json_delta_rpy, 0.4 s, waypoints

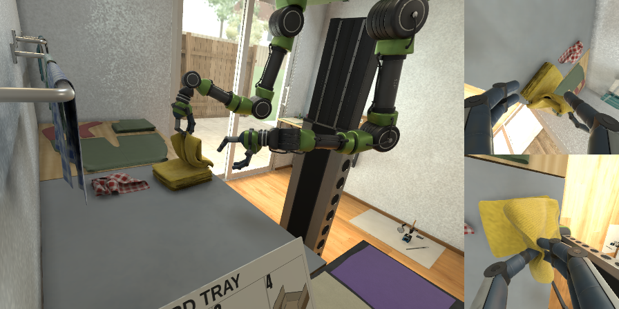R 456 -357 1048, -28 -5 -96, -95 -16 28, 0, tips 0 -11 144, 12 1 145, -12 4 147. L 432 -60 1042, 34 -60 -72, 60 -45 66, 69, tips 0 44 145, 12 -42 147, -12 -43 146. Base. Camera 959 606 1382, -59 -72 -36, -80 59 12

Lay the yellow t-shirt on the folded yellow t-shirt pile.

{"right": {"position": {"x": 93.5, "y": 16.3, "z": -88.3}, "rotation": {"roll": -1.8, "pitch": 10.8, "yaw": -0.6}, "thumb": {"thumb_x": 0.0, "thumb_y": 28.7, "thumb_z": -17.5}, "index": {"index_x": 0.0, "index_y": -20.5, "index_z": -12.5}, "middle": {"middle_x": 0.0, "middle_y": -25.3, "middle_z": -15.3}}, "left": {"position": {"x": -0.2, "y": 0.0, "z": 0.1}, "thumb": {"thumb_x": 0.0, "thumb_y": 0.2, "thumb_z": 0.0}, "index": {"index_x": 0.0, "index_y": -1.0, "index_z": 0.0}, "middle": {"middle_x": 0.0, "middle_y": -0.3, "middle_z": 0.0}}, "base": {"forward": -0.1, "left": 0.0, "turn_left": 0.0}}
